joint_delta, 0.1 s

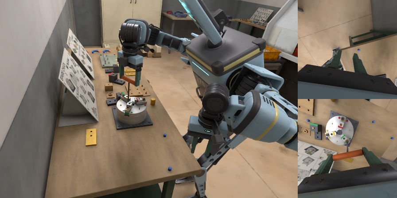R joints 136 0 -84 62 102 -103 -149, 545 31 261, 1 0 -100, -54 84 -1, 89. L joints 133 85 -87 120 -80 104 -83, 383 428 182, -1 0 -100, 87 -49 0, 36. Torso joints 383. Base. Camera 714 813 661, -28 -80 -53, -96 28 8

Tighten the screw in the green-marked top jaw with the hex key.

R496502497505499504567490
